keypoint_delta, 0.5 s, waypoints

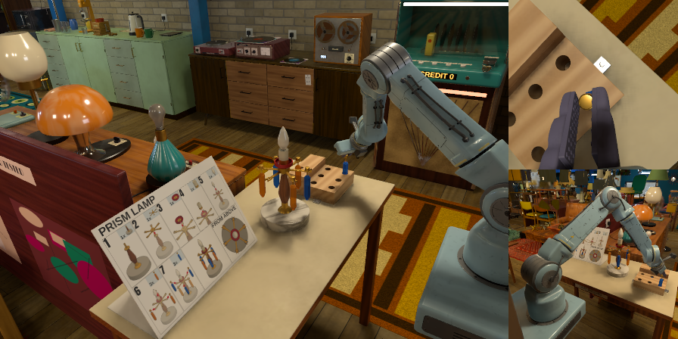R 310 627 1266, -22 76 61, 94 0 35, 13. Camera 760, -3 47 88, 100 6 0

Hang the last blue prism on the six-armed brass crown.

R500490500512500505488500496
